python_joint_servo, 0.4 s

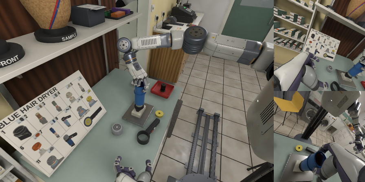R joints 94 6 -113 33 138 -106 -132, 604 -96 216, 1 1 -100, -93 36 0, 49, tips 16 17 124, 24 82 125, 6 82 125, -10 42 56, -22 42 51. L joints -45 69 28 131 65 -19 73, 449 277 233, 30 -81 -50, -94 -35 0, 52, tips 15 -1 124, 15 -92 125, 6 -43 75, -10 -40 66, -22 -39 59. Torso joints 802. Base. Camera 364 458 688, 32 -70 -64, -90 -44 3
right.servo_j([1.632, 0.097, -1.974, 0.578, 2.416, -1.848, -2.311])
right.gripper.move(0.049)
right.move_thumb(0.016, 0.017, 0.124)
right.move_index(0.024, 0.082, 0.125)
right.move_middle(0.006, 0.082, 0.125)
right.move_ring(-0.010, 0.042, 0.056)
right.move_little(-0.022, 0.042, 0.051)
left.servo_j([-0.788, 1.211, 0.482, 2.283, 1.133, -0.327, 1.267])
left.gripper.move(0.052)
left.move_thumb(0.015, -0.001, 0.124)
left.move_index(0.015, -0.092, 0.125)
left.move_middle(0.006, -0.043, 0.075)
left.move_ring(-0.010, -0.040, 0.066)
left.move_little(-0.022, -0.039, 0.059)
torso.move(0.802)
base.move(0.000, 0.000, 0.000)

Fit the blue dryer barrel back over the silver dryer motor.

right.servo_j([1.609, 0.091, -1.970, 0.566, 2.402, -1.836, -2.322])
right.gripper.move(0.035)
right.move_thumb(0.021, 0.067, 0.102)
right.move_index(0.021, 0.055, 0.119)
right.move_middle(0.006, 0.055, 0.116)
right.move_ring(-0.011, 0.042, 0.056)
right.move_little(-0.021, 0.041, 0.052)
left.servo_j([-0.790, 1.210, 0.483, 2.283, 1.134, -0.326, 1.266])
left.move_middle(0.006, -0.043, 0.074)
left.move_ring(-0.010, -0.041, 0.065)
left.move_little(-0.021, -0.039, 0.060)
